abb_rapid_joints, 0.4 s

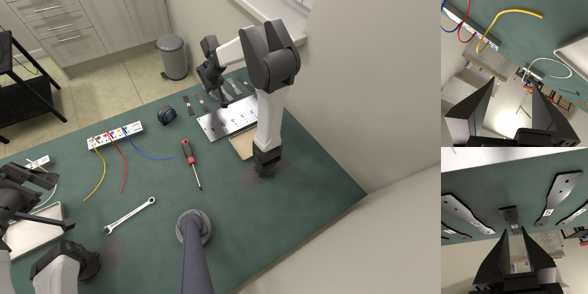R joints -1 15 115 15 87 -5, 477 -305 22, 57 4 -82, -7 100 0, 28. L joints -19 -58 152 30 70 12, 281 306 119, 84 -7 -54, -16 92 -36, 75. Camera -102 -33 629, 44 -24 -87, -49 -87 0
T_ROB_R: MoveAbsJ [-1.5,14.9,115.4,14.9,86.9,-4.8], vmax, fine, tool0;
T_ROB_R: g_MoveTo 28.0;
T_ROB_L: MoveAbsJ [-19.0,-57.8,152.3,30.2,70.2,12.3], vmax, fine, tool0;
T_ROB_L: g_MoveTo 75.0;

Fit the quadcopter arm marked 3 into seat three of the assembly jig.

T_ROB_R: MoveAbsJ [-1.5,15.6,115.9,13.5,86.9,-4.8], vmax, fine, tool0;
